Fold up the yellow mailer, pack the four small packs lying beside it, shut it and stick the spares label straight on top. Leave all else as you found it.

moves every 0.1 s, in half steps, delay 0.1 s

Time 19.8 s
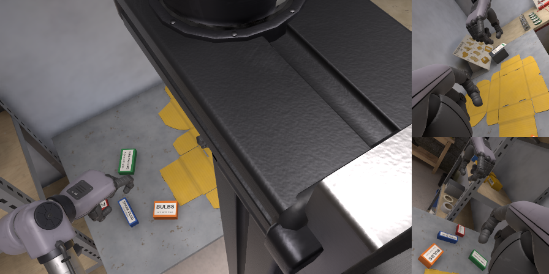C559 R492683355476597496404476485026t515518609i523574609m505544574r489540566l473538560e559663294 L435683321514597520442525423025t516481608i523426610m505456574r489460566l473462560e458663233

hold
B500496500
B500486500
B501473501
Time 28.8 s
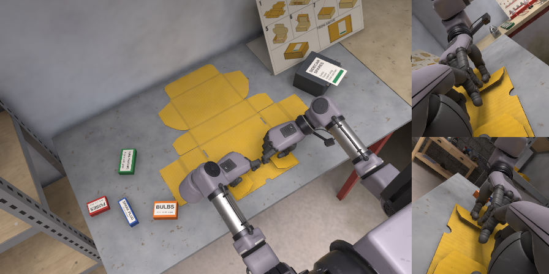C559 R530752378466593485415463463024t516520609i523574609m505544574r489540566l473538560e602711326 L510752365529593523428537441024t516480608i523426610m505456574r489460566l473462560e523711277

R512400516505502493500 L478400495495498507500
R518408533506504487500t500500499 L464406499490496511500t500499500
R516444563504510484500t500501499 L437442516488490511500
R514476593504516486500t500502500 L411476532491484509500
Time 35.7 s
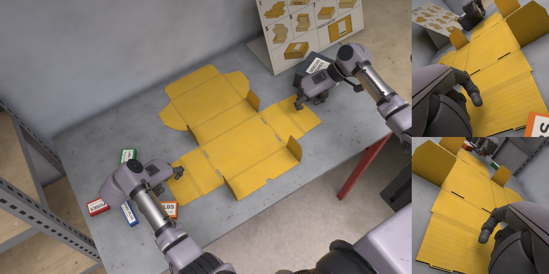C559 R563752426486599497404486475026t516518609i523574609m505544574r489540566l473538560e619701362 L450752359509599511433514428026t515482609i523426610m505456574r489460566l473462560e483699281

R498522500500498500500 L512522498498498500500
R498524502 L514524502
R498522502500498500500 L512522504
R492516497 L515514506
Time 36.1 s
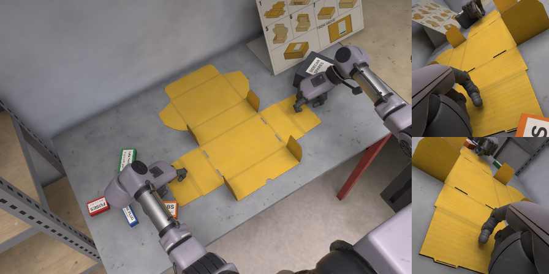C559 R563756426486599496405486474026t516518609i523574609m505544574r489540566l473538560e617700362 L453756358509599510433514427026t515482609i523426610m505456574r489460566l473462560e485700281

R485506492 L519506509
R480504485t499501500 L521502511
R480504485 L519502509
R485504488 L515502506t501498500
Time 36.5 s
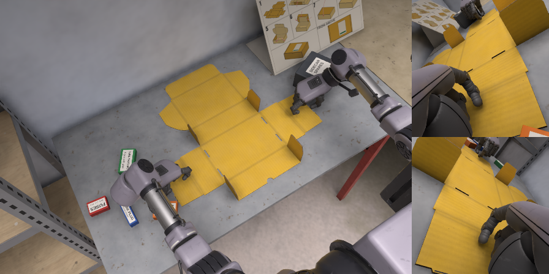C559 R560756425487599497405487473028t515516609i523574609m505544574r489540566l473538560e615701361 L456756360509599509433513427028t514484609i523426610m505456574r489460566l473462560e487701282

R489502490t501503500 L511502506
R491494493t501505499 L510494503t502495499
R491484493498500502500t502506499 L510482503t502494499
R489470492t502507498 L511470506t503493498
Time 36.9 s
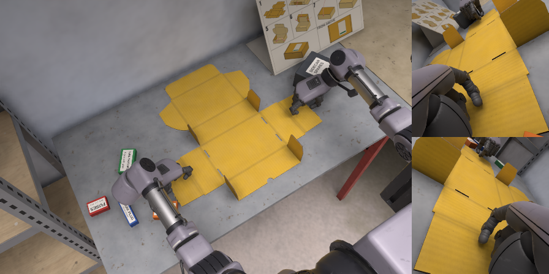C559 R560755424487599497405487473030t514514610i523574609m505544574r489540566l473538560e615701361 L456755360509599509433513427030t514486610i523426610m505456574r489460566l473462560e488702282

R485460492t503508498 L513460510t503492498
R476452487t503509498 L522452515t503490497
R466450479t504510497 L533450523t503490497
R452454469497500506500t503511497 L548454531505498495500t503489497
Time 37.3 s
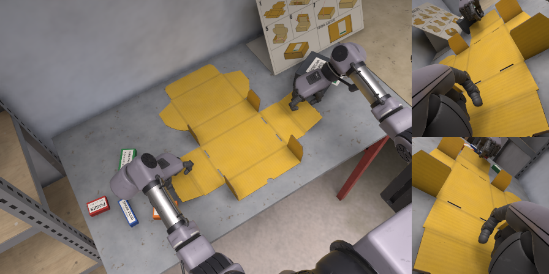C559 R557746423488599497405487473030t514514609i523574609m505544574r489540566l473538560e615701360 L459746362508599509433512427030t515486609i523426610m505456574r489460566l473462560e489702282

R439462459497500510500t503512497 L563462539507498491500t503489497
R432482452493500521500t502511498 L571482540514500484500t502489498
R434500453490500531500 L572500538521500479500
R439522457490500531500t499503501 L564520535525500477500t499497501
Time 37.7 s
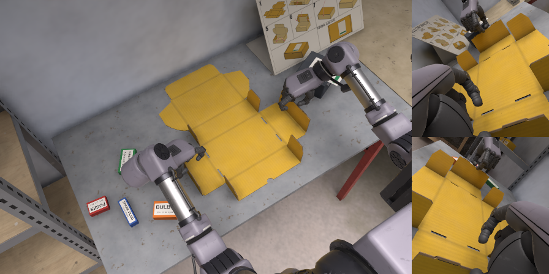C559 R545739415476597494407475473018t518526606i523574609m505544574r489540566l473538560e611704355 L472739370516597518435524428018t518474606i523426610m505456574r489460566l473462560e495704284

R446534464490500527500t499499502 L554532532521500481500t498501502
R467526477494500517500t498496502 L534524519514500488500t498503502
R489504492t498494502 L511504506t498505502
R507460505503502494500t498494502 L493460495495500503500t498506502
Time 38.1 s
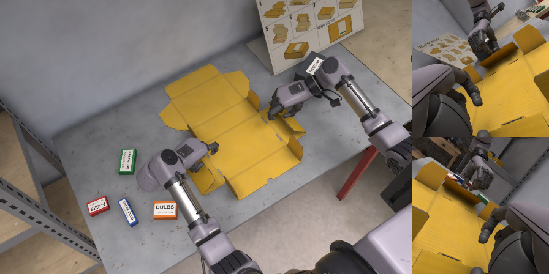C559 R537743410464593489411463475020t516524607i523574609m505544574r489540566l473538560e609705352 L479743374525593527437537431019t516475607i523426610m505456574r489460566l473462560e498705283

R516426516504504486500t499495502 L477428493488498511500t499506502
R512436548504514482500t499496501 L450436511486486510500t499505501
R503472579502526484500t500498500 L427472532487472508500t500503500
R497492594502534486500 L415492545487466508500
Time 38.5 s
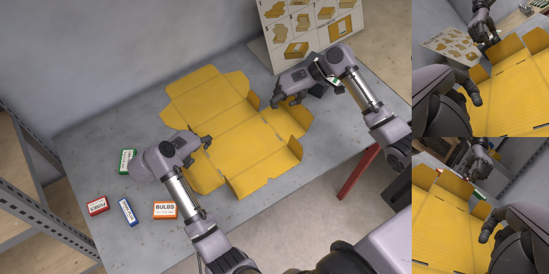C559 R540733419474596495405473483026t515518609i523574609m505544574r489540566l473538560e608702357 L470733376517596521443527423026t515482609i523426610m505456574r489460566l473462560e495703287

R502498591502534486500 L418498541489466509500
R515510581502536484500 L422508524489464509500
R527524566502536486500 L429522504489464507500
R530544548501530490500 L442544494489468507500
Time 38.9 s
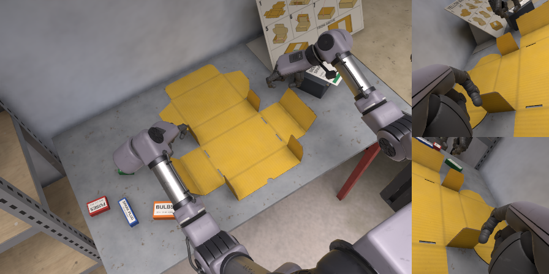C559 R541734435482598500402482504026t515518609i523574609m505544574r489540566l473538560e604699363 L455733382509598516460519410026t515482609i523426610m505456574r489460566l473462560e491699292

R520560531501522492500 L462562497493478505500
R497578510501514494500 L495578509497488504500
R477584489 L520584517500494502500
R478558485 L525558511t500499500
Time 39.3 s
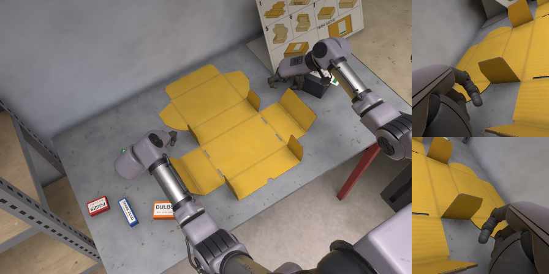C559 R543747440486599502403486518026t515518609i523574609m505544574r489540566l473538560e604698363 L449746382505599513472514405026t515482609i523426610m505456574r489460566l473462560e490698293

R491524493
hold
hold
hold
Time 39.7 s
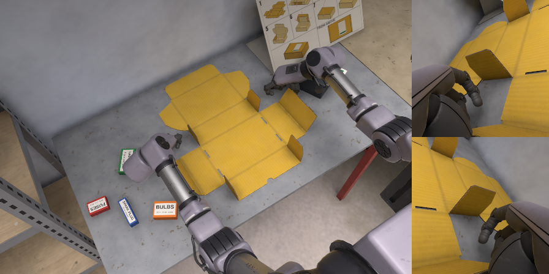C559 R541752439487599502403486518026t515518609i523574609m505544574r489540566l473538560e601698362 L452751383504599513473514405025t515481609i523426610m505456574r489460566l473462560e493699294

hold
R495510495 L507510505
R487520492 L515522508
R485526490 L519526509
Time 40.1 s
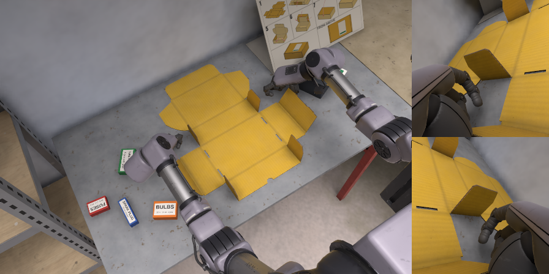C559 R540753438487599503402486518026t515518609i523574609m505544574r489540566l473538560e600698361 L453753384504599513473514405026t515482609i523426610m505456574r489460566l473462560e494699295

R484530486 L523530507t501500500
R483532477 L527530506
R484530472500500502500 L532530504t501499500
R480532471 L534532505t501498500
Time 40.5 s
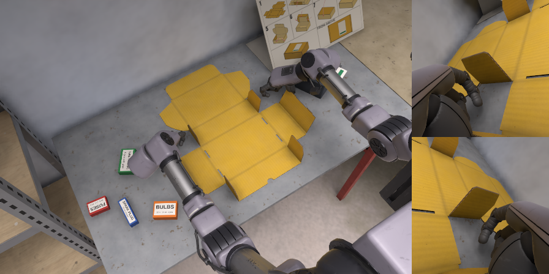C559 R538753438487599503402487517026t515518609i523574609m505544574r489540566l473538560e598698361 L457756387505599512472513405026t515482609i523426610m505456574r489460566l473462560e496699297

R480532469t501501499 L520510503
R480532471 L512502502t503497500
R494520485 L510502499
R500494500t502500500 L508494503t503498500
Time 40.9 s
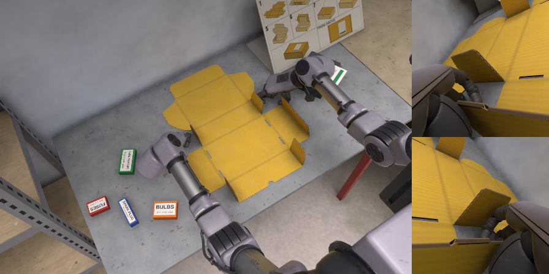C559 R535757434487599502402487517025t515519607i523574609m505544574r489540566l473538560e596699359 L459757387504599513472513405026t515482608i523426610m505456574r489460566l473462560e498699298

R498484498t502500501 L506484503
R496476497 L504476503
R496472497 L504472503
R494468497 L505468505
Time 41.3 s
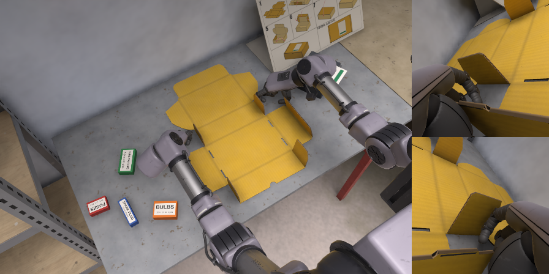C559 R534753434486599502403486517025t517519608i523574609m505544574r489540566l473538560e596699358 L460753388504599513473514405024t517481608i523426610m505456574r489460566l473462560e499700297

R491464495t499500500 L507464505
R485460492 L515460510t499500500
R483460490 L516460512
R502484502 L498482500
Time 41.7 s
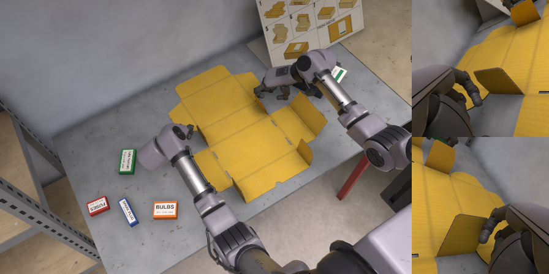C559 R532745433486599503403486517025t516519608i523574609m505544574r489540566l473538560e595700357 L462746389504599513473514405024t517480608i523426610m505456574r489460566l473462560e501700298

R528512516 L472508482t499501501
R550518531 L450516467t499501500
R556502534 L446502466
R539464525 L461466477
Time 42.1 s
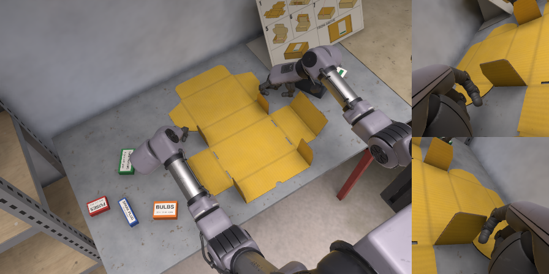C559 R538746436486599503403486517025t516519608i523574609m505544574r489540566l473538560e598699359 L456746385504599513473514405025t515481609i523426610m505456574r489460566l473462560e498700296

R517430510 L483430490
R502412502 L498412500
R500414502 L500414502
R500444502 L500446500
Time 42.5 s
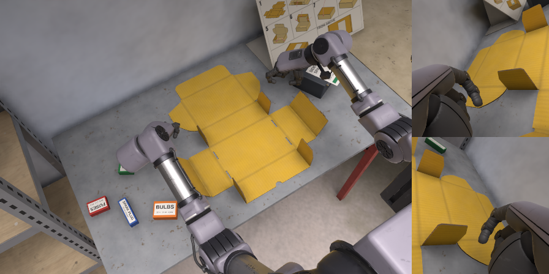C559 R542730439486599503403486517025t516519608i523574609m505544574r489540566l473538560e602698362 L452730383504599514473514405025t515481608i523426610m505456574r489460566l473462560e493699294

R500478500 L500480500
hold
L500500500
hold
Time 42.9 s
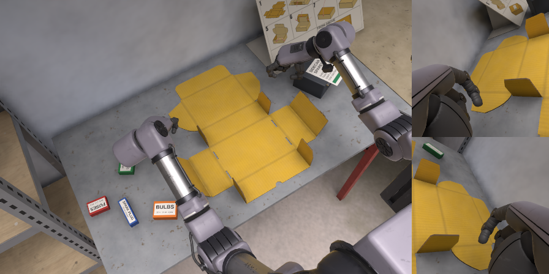C559 R542727438486599503403486517025t516519608i523574609m505544574r489540566l473538560e602698363 L452727383504599513473514405025t515481608i523426610m505456574r489460566l473462560e492699295

hold
hold
R498502500 L498500500
hold
hold
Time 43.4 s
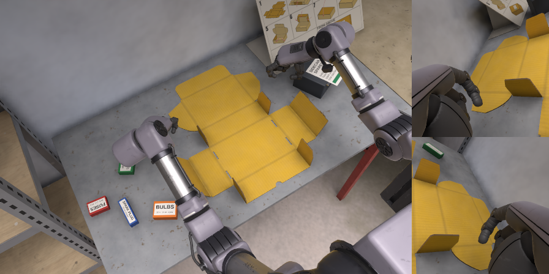C559 R541728439486599503403486517025t516519608i523574609m505544574r489540566l473538560e602698363 L452727383504599513473514405025t515481608i523426610m505456574r489460566l473462560e492698295

hold
B499500499
B493497496
B484493491
B479491489
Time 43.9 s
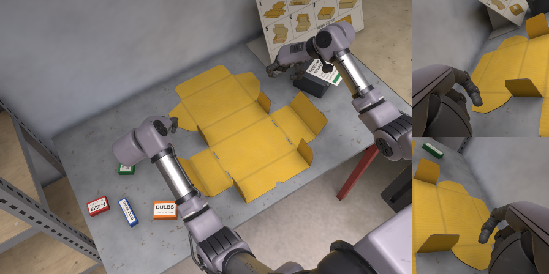C559 R543727438486599503403486518025t516519608i523574609m505544574r489540566l473538560e605698361 L453727383504599513472514405025t515481608i523426610m505456574r489460566l473462560e495698294

B485493492
hold
hold
hold
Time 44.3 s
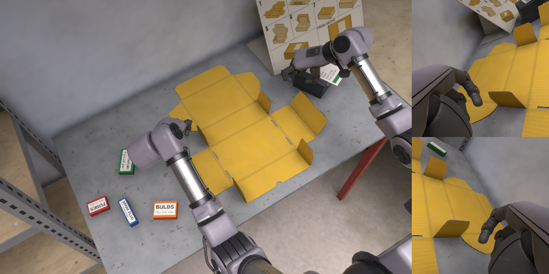C559 R552728435486599503403486520025t516519608i523574609m505544574r489540566l473538560e610698358 L461727382504599513470514406025t515481608i523426610m505456574r489460566l473462560e499698293

hold
hold
hold
R509528507 L479528493
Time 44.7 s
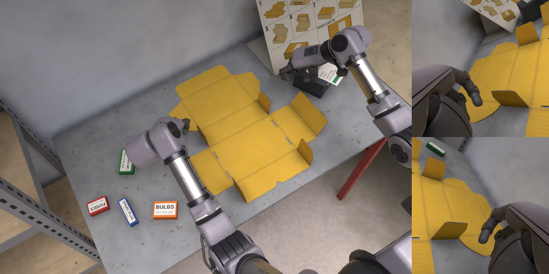C559 R551728435486599503403486520025t516519608i523574609m505544574r489540566l473538560e610698358 L461727382504599513470514406025t515481608i523426610m505456574r489460566l473462560e498698293

R520558513500502500500 L464560485500502500500
R519580509 L468582484
R506580503 L487582494
R487580494 L509582507
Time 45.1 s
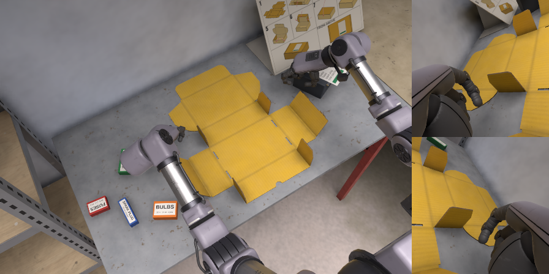C559 R554740437486599503403486521025t516519608i523574609m505544574r489540566l473538560e612698358 L455739380505599513469514406025t515481608i523426610m505456574r489460566l473462560e495698291

R474572484 L526572516
R476544487 L522544513
R491518495
hold
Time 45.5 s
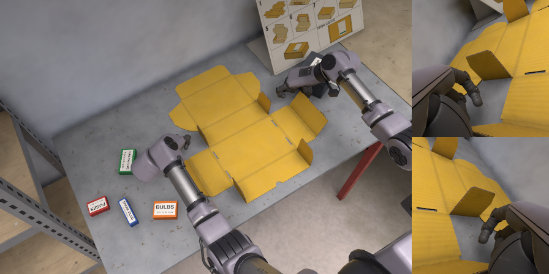C559 R551752435486599503403486521025t516519608i523574609m505544574r489540566l473538560e609699356 L459752382505599513469514406025t515481608i523426610m505456574r489460566l473462560e498698293

hold
hold
hold
L502500500
